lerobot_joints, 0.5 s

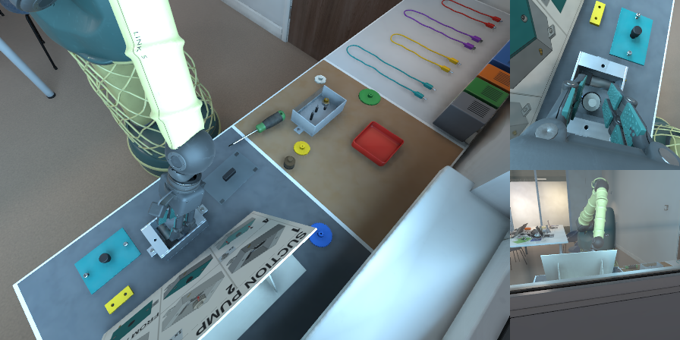R joints 133 -6 -18 106 -20 -32 109, 704 -437 58, -8 -46 -89, -99 17 1, 40. Torso joints 530. Camera 960 -454 645, -28 37 -89, 80 60 -1
{"j1.pos": 133.0, "j2.pos": -6.1, "j3.pos": -17.8, "j4.pos": 105.5, "j5.pos": -20.2, "j6.pos": -32.3, "j7.pos": 108.9, "grip.pos": 35, "t1.pos": 529.6}

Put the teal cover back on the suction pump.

{"j1.pos": 133.5, "j2.pos": -6.3, "j3.pos": -17.6, "j4.pos": 105.6, "j5.pos": -20.0, "j6.pos": -32.8, "j7.pos": 108.8, "grip.pos": 35, "t1.pos": 529.7}
